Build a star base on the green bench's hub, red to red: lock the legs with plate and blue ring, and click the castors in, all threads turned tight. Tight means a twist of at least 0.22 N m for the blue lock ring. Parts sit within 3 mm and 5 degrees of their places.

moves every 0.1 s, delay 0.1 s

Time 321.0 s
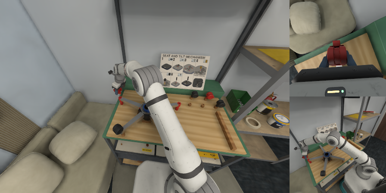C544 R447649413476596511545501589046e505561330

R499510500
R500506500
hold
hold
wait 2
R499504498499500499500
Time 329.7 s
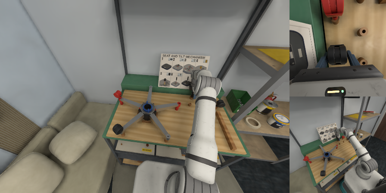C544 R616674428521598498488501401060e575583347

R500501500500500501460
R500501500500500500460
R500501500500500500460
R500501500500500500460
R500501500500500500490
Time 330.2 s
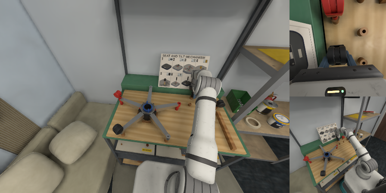C544 R616674428521598498488501401046e576583348

R500496500501500500490
R501487500501500500490
R501474500
R501464499
R495461491500502500500
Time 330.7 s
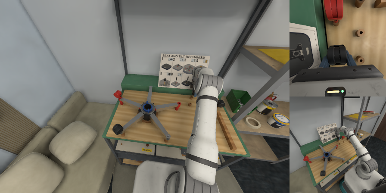C544 R616666428521598499488501401045e575580346

R485464478499505500500
R475473465499509500500
R468485456499512501500
R464493451499513501500
R463497449499513501500
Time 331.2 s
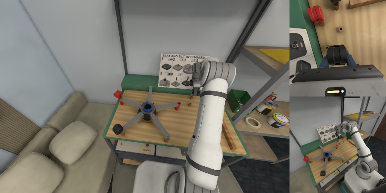C544 R605652412520598495474501404045e569559335

R463498448499513500500
R463499448499514500500
R463499449499514501500
R463498449499514501500
R463498449499513500500
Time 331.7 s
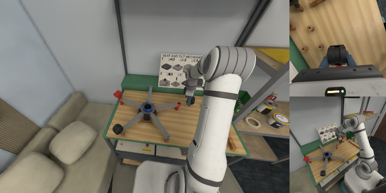C544 R585650384517598490451500413045e559540319

R462498449498513499500
R462499450498514500500
R463499450499514500500
R463499449499514499500
R463498449498513499500
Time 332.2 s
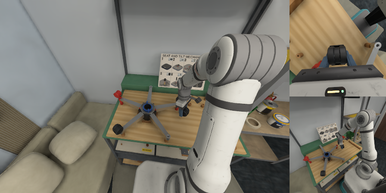C544 R565649357516598485431500428045e550529301

R463498450498513499500
R463498450498514499500
R465500452498513499500
R468502457499512499500
R476506468499509500500
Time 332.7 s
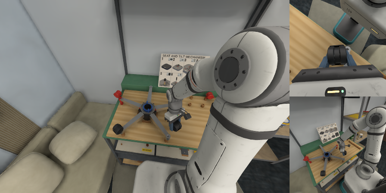C544 R546648330514597479415500447045e543522284

R486511481499505500500
R494513493
R497512499
R499508500
hold
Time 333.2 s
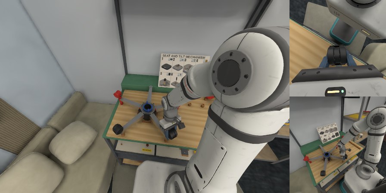C544 R540653323513596477412500452045e541522282

hold
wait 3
R500505500500501500500
R501508501501501500500
R501510501501501500500
R500511500
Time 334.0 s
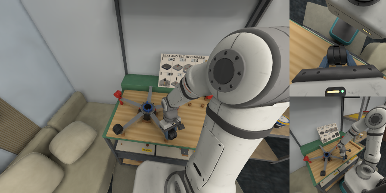C544 R541655323512597477412500453045e541523284

R500514500
R500516500
R500516500
R500514499
R500514500
